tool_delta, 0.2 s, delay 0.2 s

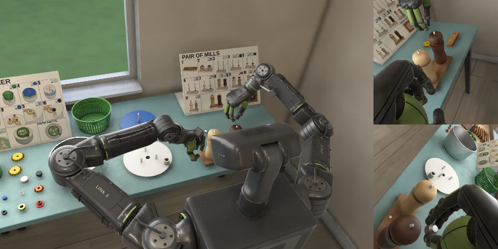R 253 881 1026, 0 100 0, -94 0 -34, 9, tips 15 33 124, 24 56 125, 7 58 125, -10 43 56, -22 42 50. L 101 861 790, 35 92 -16, -41 0 -91, 13, tips 18 -27 107, 17 -67 108, 6 -44 74, -10 -40 66, -22 -39 59. Base. Camera 1079, 4 67 74, 100 -6 0

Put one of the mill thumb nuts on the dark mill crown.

R508499501500500500491t500510497i499496499m499493497r500499500l501499500 L500500500500500500499t499500499i500500500m500500500r500500500l500500500 B500500500
